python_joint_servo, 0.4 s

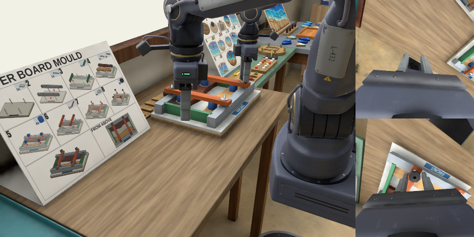R joints -12 15 -8 119 -24 50 167, 374 -214 109, 0 0 -100, -55 84 0, 37. L joints -75 -12 -71 116 -33 73 44, 331 298 192, 0 0 -100, 48 -88 0, 31. Torso joints 450. Base. Camera 5 892 515, 45 -77 -45, -86 -50 0
right.servo_j([-0.209, 0.268, -0.142, 2.071, -0.413, 0.874, 2.909])
right.gripper.move(0.037)
left.servo_j([-1.304, -0.205, -1.240, 2.020, -0.570, 1.268, 0.773])
left.gripper.move(0.031)
torso.move(0.450)
base.move(0.000, 0.000, 0.000)

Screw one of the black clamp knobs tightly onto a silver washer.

right.servo_j([-0.062, 0.266, 0.028, 2.071, -0.467, 0.893, 2.142])
left.servo_j([-1.303, -0.207, -1.237, 2.019, -0.571, 1.271, 0.773])
